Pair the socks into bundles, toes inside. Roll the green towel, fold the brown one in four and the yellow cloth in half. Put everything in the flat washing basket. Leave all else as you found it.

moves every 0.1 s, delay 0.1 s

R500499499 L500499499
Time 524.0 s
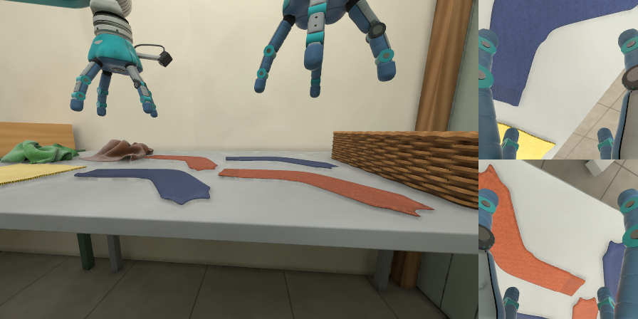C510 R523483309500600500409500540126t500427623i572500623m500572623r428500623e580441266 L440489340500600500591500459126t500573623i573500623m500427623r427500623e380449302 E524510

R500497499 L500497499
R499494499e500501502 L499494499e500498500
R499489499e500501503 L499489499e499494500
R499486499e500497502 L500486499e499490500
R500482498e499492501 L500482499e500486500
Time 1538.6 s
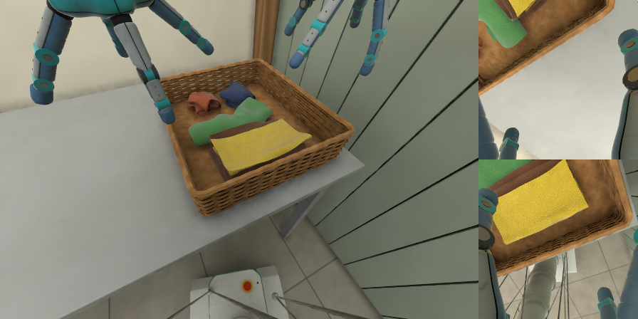C552 R534526331492598516572517432126t500427623i595500609m500573623r406500611e607482298 L468526305492598516558517421126t500573623i596500608m500427623r404500608e402471282 E491552

B461500501
B475500501
hold
R500501504499500500500
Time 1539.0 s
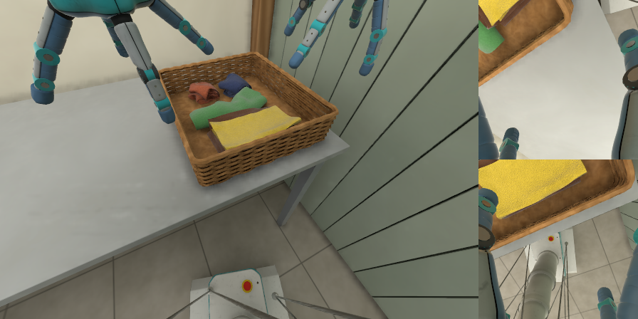C551 R534526331492598516572517432126t500427623i595500609m500573623r406500611e606482302 L468526305492598516558517421126t500573623i596500608m500427623r404500608e401472286 E491552

hold
hold
R500497496
hold
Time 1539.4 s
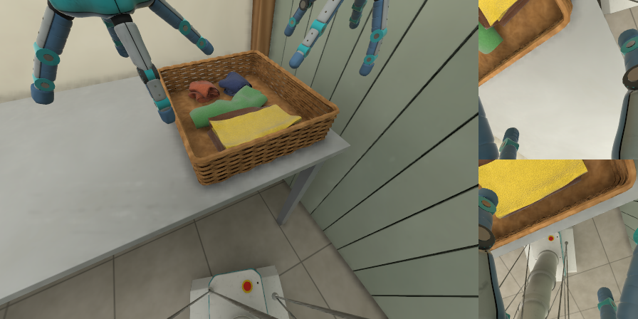C552 R534527331492599515572516432126t500427623i595500609m500573623r406500611e607482301 L468527305492599515558517421126t500573623i596500608m500427623r404500608e401471284 E491551

hold
hold
hold
hold
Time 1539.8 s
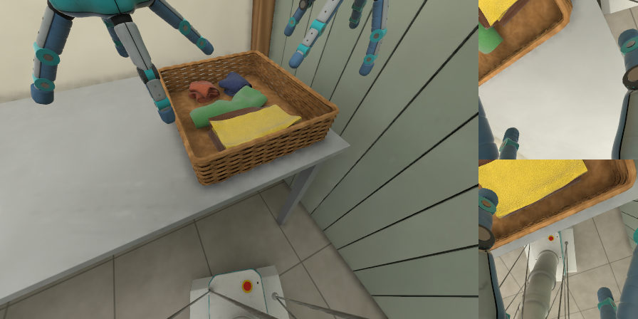C552 R534526331492599515572516432126t500427623i595500609m500573623r406500611e607482301 L468526305492599515558517421126t500573623i596500608m500427623r404500608e401471284 E491551

hold
hold
hold
hold
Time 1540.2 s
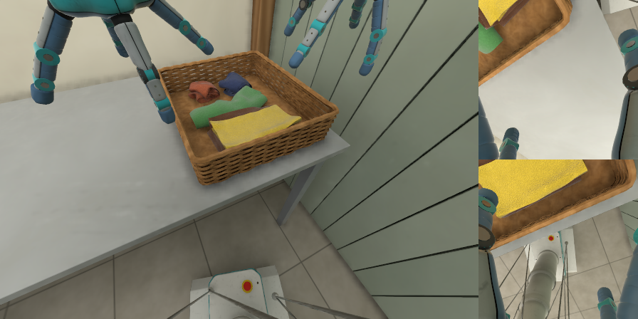C552 R534526331492599515572516432126t500427623i595500609m500573623r406500611e607482301 L468526305492599515558517421126t500573623i596500608m500427623r404500608e401471284 E491551

hold
hold
hold
hold
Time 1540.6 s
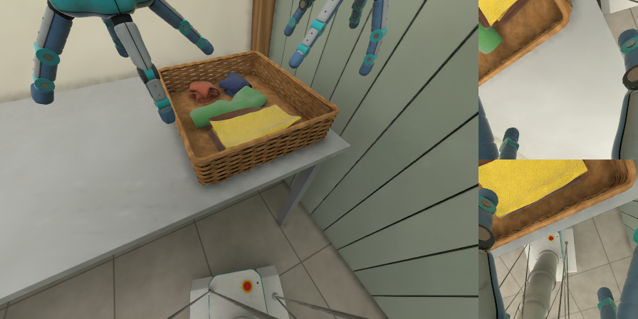C552 R534526331492599515572516432126t500427623i595500609m500573623r406500611e607482301 L468526305492599515558517421126t500573623i596500608m500427623r404500608e401471284 E491551

hold
hold
hold
hold
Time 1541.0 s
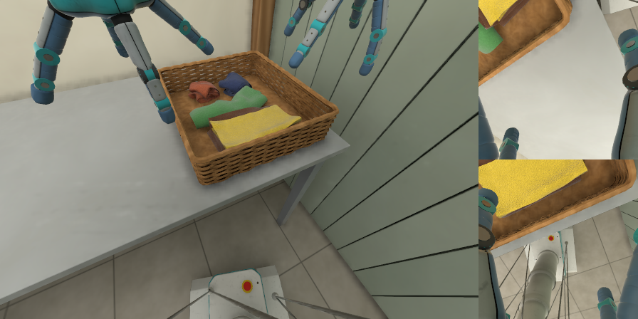C552 R534526331492599515572516432126t500427623i595500609m500573623r406500611e607482301 L468526305492598515558517421126t500573623i596500608m500427623r404500608e401471284 E491551

hold
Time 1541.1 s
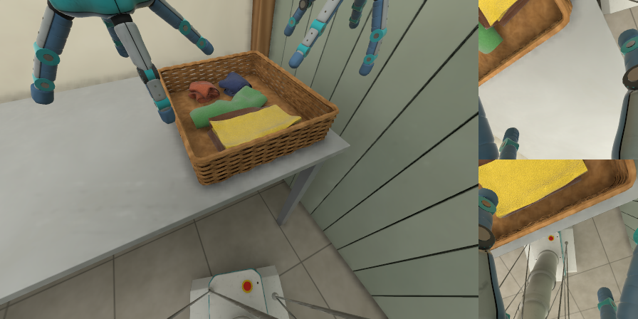C552 R534526331492599515572516432126t500427623i595500609m500573623r406500611e607482301 L468526305492599515558517421126t500573623i596500608m500427623r404500608e401471284 E491551

hold
hold
hold
hold
hold
hold
hold
hold
Rr497500497
done
